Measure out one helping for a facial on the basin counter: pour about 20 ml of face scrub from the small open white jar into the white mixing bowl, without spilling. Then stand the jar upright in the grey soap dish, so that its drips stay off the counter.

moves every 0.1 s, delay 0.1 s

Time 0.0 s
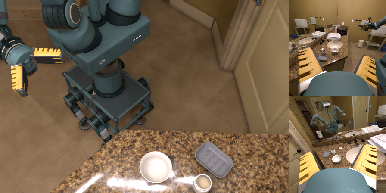C555 R437632353579507439438509422087e403573446 L574631434445507417418511556087e540590519

hold
R500498500 L500498500
R500491500e500491500 L500491500e500491500
R500482500e500482500 L500483500e500482500
R500475500e500477501 L500475500e500476500
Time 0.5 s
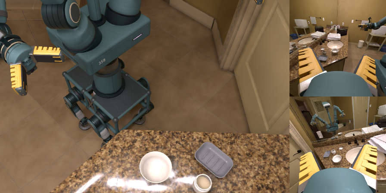C555 R437630352579507439438509422087e403572447 L574629434445507417418511556087e539589519

R500474500e501478503 L500474500e499477501
R500476500e501479503 L500476500e499478501
R500478500e500479501 L500479500e500479500
R500479500e500479500 L500479500e500479500
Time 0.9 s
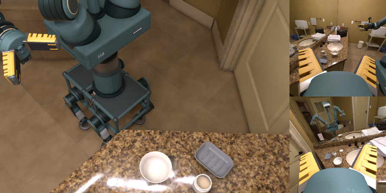C555 R437619353579507439438509422087e403563448 L574618434445507417418511556087e539579520

R500479500e500478499 L500479500e500478500
R500484500e499479496 L500483500e502480499
R500490500e499484495 L500490500e502485499
hold
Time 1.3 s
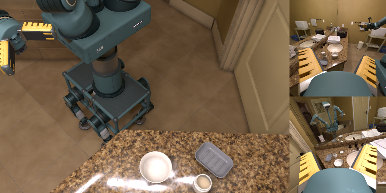C555 R437611353579507439438509422087e403554447 L574610434445507417418511556087e539570520

hold
hold
hold
R508504498503499502493
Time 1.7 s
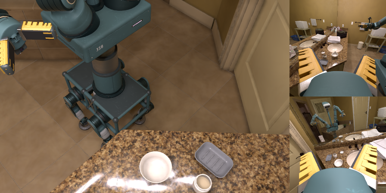C555 R437611353579507439438509422087e403552446 L574610434445507417417511556087e540569519

R518509495506498505500
R530514492510497508500
R537518491512497511500
R542522490513497513500
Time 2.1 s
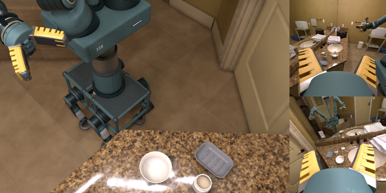C555 R446616350580520443440512421080e403553444 L574610434445507417418511556087e539569519

R545525490513498514500
R548527490512499515500
R549528491511500515500
R548529492510502514500
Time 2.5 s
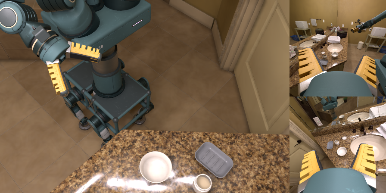C555 R465626346574545450440514421080e403554435 L574610434445507417417511555087e539568519

R548530492508503513500
R548531492507504513500
R548532492506505512500
R547532492504506511500
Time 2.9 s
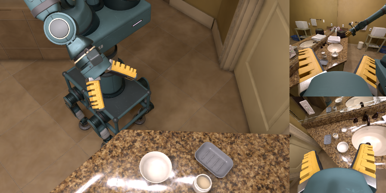C555 R485639343562563454434510426080e405558418 L573610434445507417417511555087e539568519

R547533493503507510500
R547534492502509508500
R547535492502510507500
R545535491501511506500
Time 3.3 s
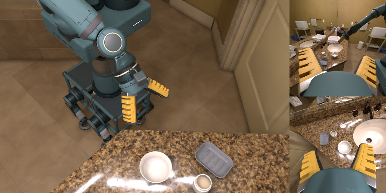C555 R504653341548572451425504433080e415568397 L574610434445507417417511555087e539568519

R545536491500512505500
R542537491499514504500
R541539490498515503500
R541541489498516502500
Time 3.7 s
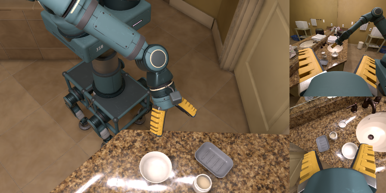C555 R525670337531575442413498451080e440587380 L573610434445507417417511555087e539568519

R539540488498517501500
R535540487498518500500
R532540486497520500500
R526539484497520499500
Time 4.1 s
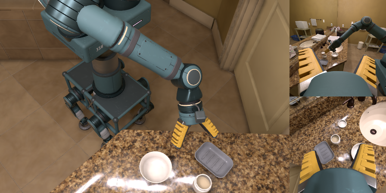C555 R538684332517574435404497471080e457601377 L573610434445507417417511555087e539568519

R521536485497519499500
R514533485496519499500
R510530485497518498500
R506528484498515498500
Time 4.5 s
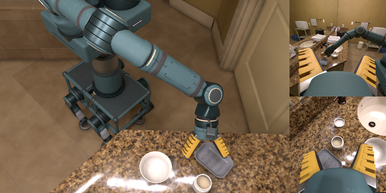C555 R547698326499571430400497498080e474620379 L573610434445507417417511555087e539568519

R503523484499511497500
R501515490500507498500
hold
hold
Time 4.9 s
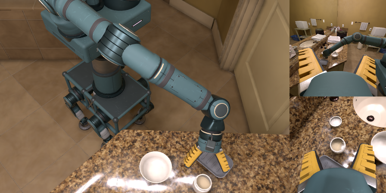C555 R548706321491571430401500513080e481633382 L574610434445507417417511555087e539569519

hold
R499510494
R499519488
R499526484
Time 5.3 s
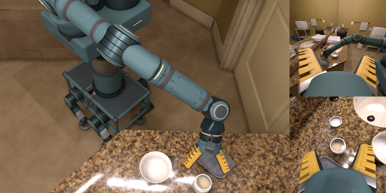C555 R548709320491571430401500513080e482635382 L573610435445507417418511556087e539568519

R499524483
R498521486
R498516489
R499509494
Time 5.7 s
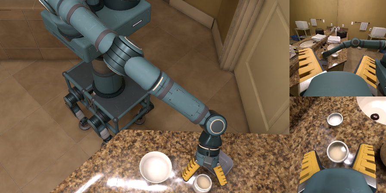C555 R547718314491571430401500513080e484647383 L574610434445507417418511556087e539569519

hold
R500500499
R500500500499500500460
R500500500499500500460
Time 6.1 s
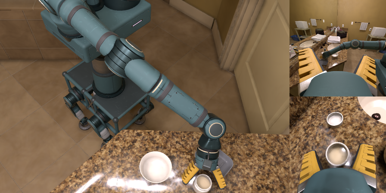C555 R547719312491571430401500513080e484650384 L574610434445507417418511556087e539568519

R501500500500500500460
hold
R500500500500500500460
R500500500500500500490
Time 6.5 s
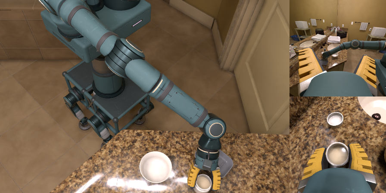C555 R547719312491571430401500513049e484650384 L574610434445507417418511556087e539569519

R500500500500500500490
R500500500500500500490
hold
hold
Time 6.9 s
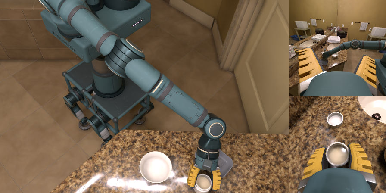C555 R547719312491571430401500513049e484650384 L574610434445507417418511556087e539569519

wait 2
R499492501
R496482502500501500500
R489471505500504500500
R481466511501507500500
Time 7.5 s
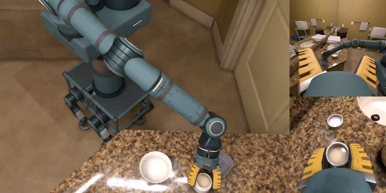C555 R547716313491571430401500513049e483646383 L574610434445507417418511556087e539569519

R471468517502511500500
R465474521504515499500
R466484520509515498500
R471491517513513496500
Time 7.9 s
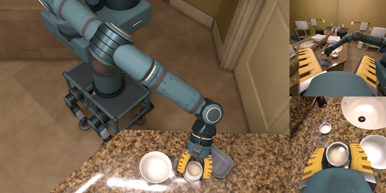C555 R536704319482572433404501527049e475628377 L574610434445507417418511556087e540569519

R474496515516511494500
R476498515516510493500
R475499515516508493500
R475501516515507493500e466492487
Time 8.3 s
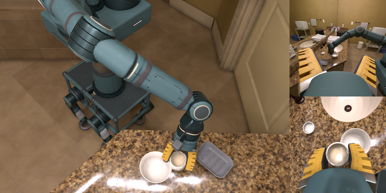C555 R524701325478585453409500542049e464620372 L574610434445507417418511556087e540569519

R474503515512506494500
R477505513508504496500
R486504509
R495502504502500499500
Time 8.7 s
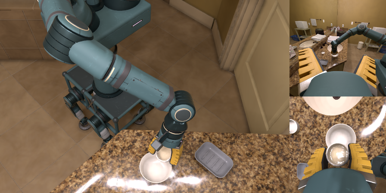C555 R514702331482593469413500549049e451616368 L573610434445507417418511556087e540569519

hold
hold
L500500500
hold
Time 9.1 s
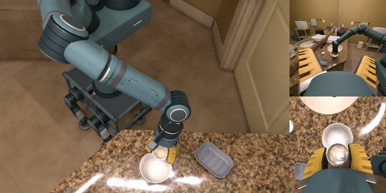C555 R513703332483594471413500549049e450616368 L574610434445507417418511556087e539569519

hold
hold
hold
hold
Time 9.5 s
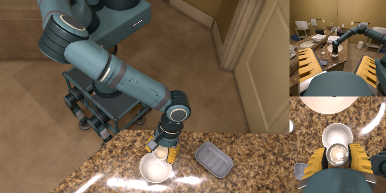C555 R513703332483594471413500549049e450616368 L574610434445507417418511556087e540569519

hold
R500499500504503498500
R501498499508506495500
R501499498511508492500
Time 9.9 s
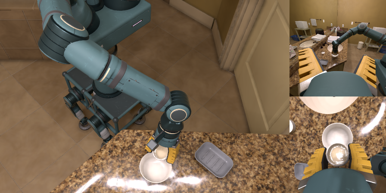C555 R513702332483595472414500551049e450616367 L574610434445507417418511556087e540569519

R501500498512509491500
R501501499513509490500
R502501498514509489500
R501502498513509488500
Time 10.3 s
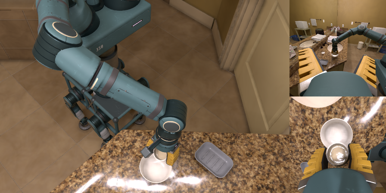C555 R514702332493599491421500561049e445620365 L574610434445507417418511556087e540569519

R500503498513510488500
R500500498512510488500
R501496497512509487500
R500488497511509487500
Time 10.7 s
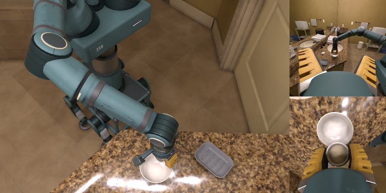C555 R514703331510599509430500571049e438626362 L574610434445507417418511556087e540569519

R499481497511510487500
R499473497511510486500
R499469497510509486500
R499466497509509485500
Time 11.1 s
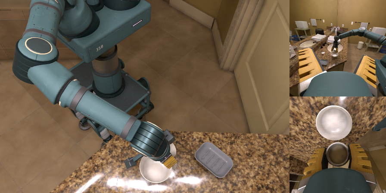C555 R514696330530593522440500580049e430628361 L574610434445507417418511556087e540569519

R499466498509510485500
R498465498509510485500
R497466497508509485500
R497470497508509484500e472509501
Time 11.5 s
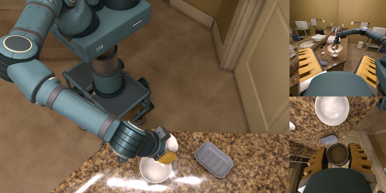C555 R513682328552581528452500588049e419626361 L574610434445507417418511556087e540569519

R498477498507510484500e469522501
R497484498507510484500
R497481498505508485500e474522503
R498440498503505490500e487492503
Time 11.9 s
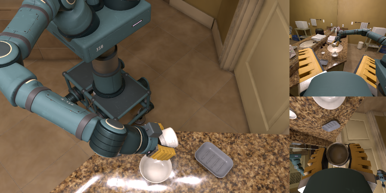C555 R512671327572564527465500594049e407632361 L574610434445507417418511556087e540569519

R500393499e502454506
R501421501e507460504
R501536503e499519497
R500639498e494578492
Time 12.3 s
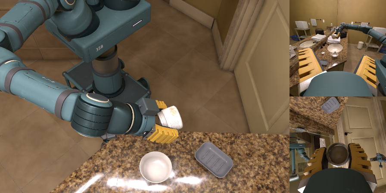C555 R512641327578558525469501595049e405622363 L574610435445507417418511556087e540568519

R499672496e501599496
R500629501e507576502
R500508505
R500395502
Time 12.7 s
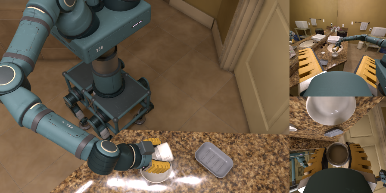C555 R512697326579556526469499595049e405654362 L573610433445507417418510556087e539569519

R499333500
R500347502
R501461502e502481502
R501596500e496558493
